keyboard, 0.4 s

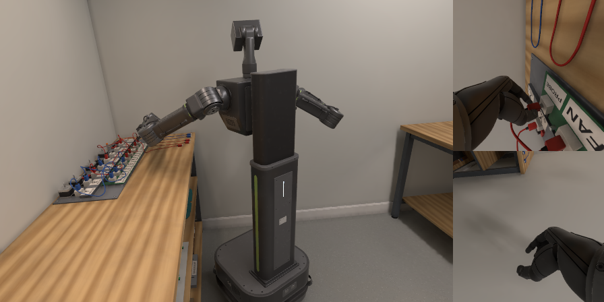R 342 389 1758, 14 68 72, -95 -12 30, 17, tips 13 19 104, 13 60 105, 5 36 62, -8 34 55, -18 33 50. L -563 470 1536, -75 66 -6, 8 1 -100, 3, tips 13 -28 104, 13 -51 105, 5 -37 55, -8 -35 49, -18 -34 45. Base. Camera 526, -2 36 93, 100 6 0

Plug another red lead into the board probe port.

R> x1 L> a1 f1 i1 q1 x3 thumb 3 -20 -11 index 5 18 -11 middle 0 0 -1 little 0 0 -1
